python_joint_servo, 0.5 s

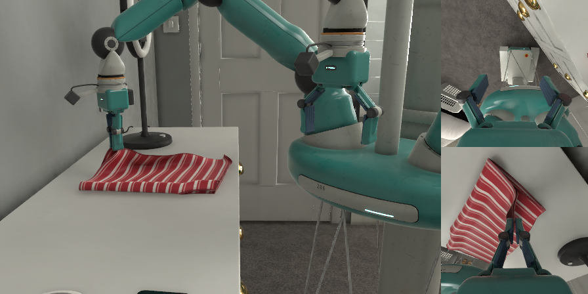R joints 27 33 83 -22 57 -10, 492 -461 884, 0 -1 -100, -11 -99 1, 3. L joints -28 21 115 -21 56 42, 394 71 972, 0 0 -100, 0 -100 0, 96. Torso joints 512. Camera 951 409 1127, -65 -71 -26, -73 68 -1
right.servo_j([0.465, 0.571, 1.449, -0.385, 0.994, -0.168])
right.gripper.move(0.003)
left.servo_j([-0.490, 0.368, 2.003, -0.373, 0.974, 0.732])
left.gripper.move(0.096)
torso.move(0.512)

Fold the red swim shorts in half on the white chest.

right.servo_j([0.500, 0.601, 1.430, -0.380, 0.971, -0.201])
right.gripper.move(0.006)
